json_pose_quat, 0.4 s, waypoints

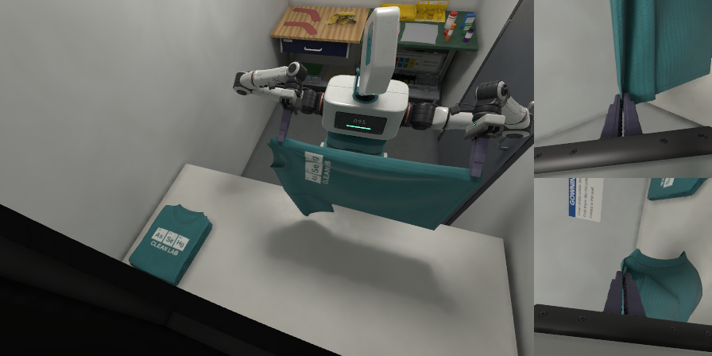R 402 -257 502, 86 0 -50, -50 1 -86, 4. L 405 357 502, 87 0 -50, -50 0 -87, 4. Base. Camera 1039 -7 1218, -52 -28 -81, -33 94 -11
{"right": {"position": [0.402, -0.257, 0.502], "rotation": [0.352, -0.610, 0.615, -0.353], "gripper": 0.004}, "left": {"position": [0.405, 0.357, 0.502], "rotation": [0.353, -0.610, 0.614, -0.354], "gripper": 0.004}, "base": [0.000, 0.000, 0.000]}

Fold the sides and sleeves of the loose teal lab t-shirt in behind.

{"right": {"position": [0.443, -0.254, 0.472], "rotation": [0.347, -0.610, 0.618, -0.356], "gripper": 0.002}, "left": {"position": [0.446, 0.361, 0.472], "rotation": [0.351, -0.612, 0.616, -0.351], "gripper": 0.002}}
